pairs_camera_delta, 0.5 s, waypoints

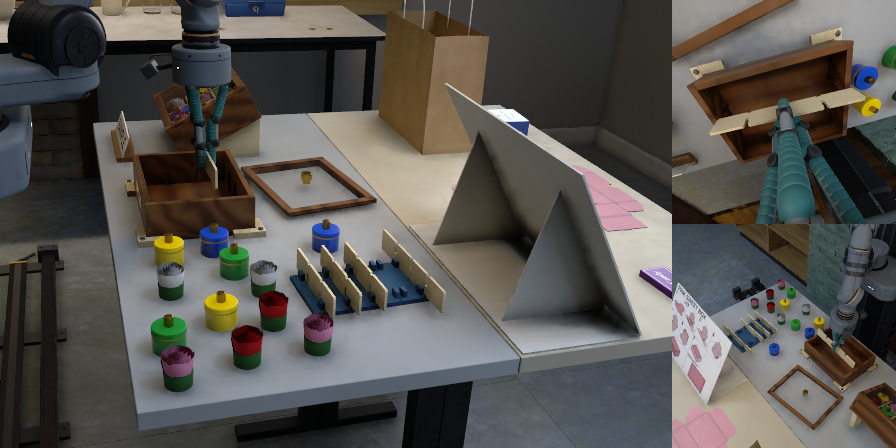R -235 -117 1488, -3 93 36, 73 27 -63, 9. Base. Camera 1435, 5 -90 -42

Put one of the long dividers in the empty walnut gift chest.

position x=-1 y=+22 z=+13 rotation rx=+2.9 ry=-0.4 rz=+0.6 grip=-9
